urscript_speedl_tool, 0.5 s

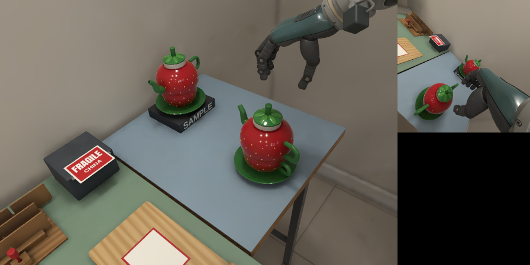R 131 323 504, -8 99 7, -88 -10 47, 58, tips 15 11 125, 21 83 126, 4 83 125, -13 82 122, -27 86 110. Base. Camera 556, -6 66 75, 100 9 0

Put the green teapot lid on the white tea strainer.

speedl(in_tool([-0.051, -0.045, -0.043, 0.00, 0.00, 0.00]), a=5)
rq_move(94)
set_thumb([0.000, 0.000, 0.000])
set_index([0.000, 0.000, 0.000])
set_middle([0.000, 0.000, 0.000])
set_ring([0.000, 0.000, 0.000])
set_little([0.000, 0.000, 0.000])
set_base([0.000, 0.000, 0.000])
